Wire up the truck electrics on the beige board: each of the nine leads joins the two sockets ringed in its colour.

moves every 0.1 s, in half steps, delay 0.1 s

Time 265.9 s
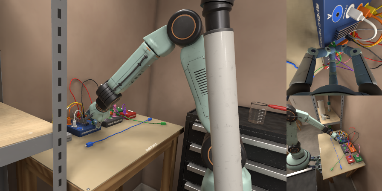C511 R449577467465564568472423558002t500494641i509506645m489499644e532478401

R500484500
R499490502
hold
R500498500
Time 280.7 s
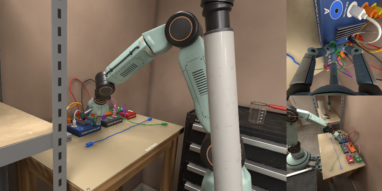C511 R448577469473578557462437568010t500492643i514508646m486506646e530479403

hold
Rt500496501i501501500
R500498500498500499500t500494502i501501501m499502500
R499490504485502493500t500493503m499502501
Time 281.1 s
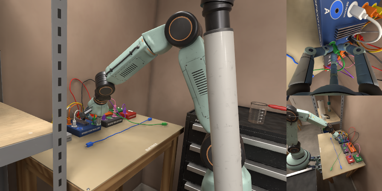C511 R448577469474578557462437568017t500487643i516509645m483508645e530479403

R498480509469502487500i501501501m499502501
R495478512453500482500t500496502
R491480514442500479500t500502501i498498501m503499501
R490486512442500479500t500504501i497498501
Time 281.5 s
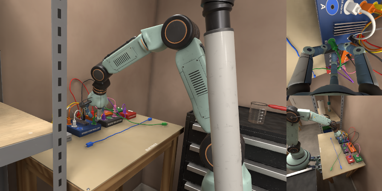C511 R448574470483592535457462582023t500481646i517510646m483510646e528481406

R491492511450498482500i493496500m504498500
R495498506469498490500t500505500i495497500m505497500
Rt500505500i495497500m505497500
R501500498i497498500m505497500
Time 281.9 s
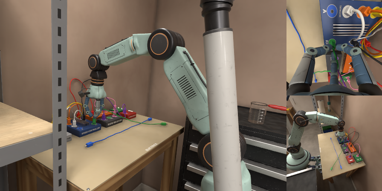C511 R447573471493600505454492589012t500486647i512507647m487507647e519489417

Rt500506497i492495496m508496496
Rt500501500i499499500m502499500
Rm501500500
R501500498i501501501
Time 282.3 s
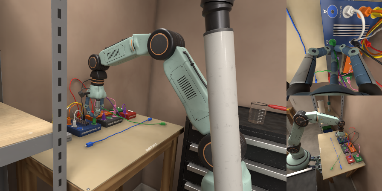C511 R447573471493600505454492589005t500489646i508505646m491505647e519490417

R503502497
R501504496
R501506496
R501510498
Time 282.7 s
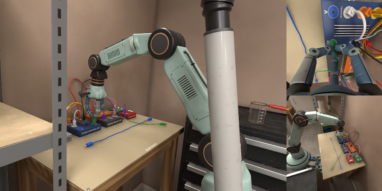C511 R447573471493600506454492589006t500489647i509505647m491506647e519489416

R500514500m501499499
R500520500
R500526500m501498499
R499526502i499499500
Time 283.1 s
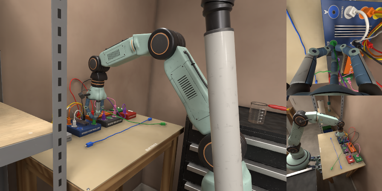C511 R447574471493600506454491588006t500490647i510505647m491506646e519489416

R499528502
R500522500i498500500
R500512500t500501500
R502504501m502498501
